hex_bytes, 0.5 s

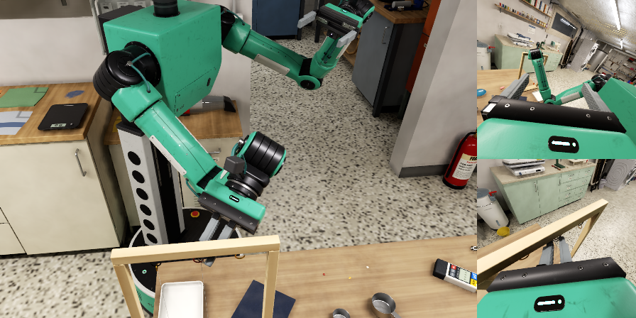R -59 504 385, -48 48 -73, -87 -22 43, 12. L 212 306 935, -64 8 -76, -76 -22 61, 110. Camera 905, 0 61 79, 100 0 0

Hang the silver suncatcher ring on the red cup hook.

8057FB805800800800C00800800800800800800000
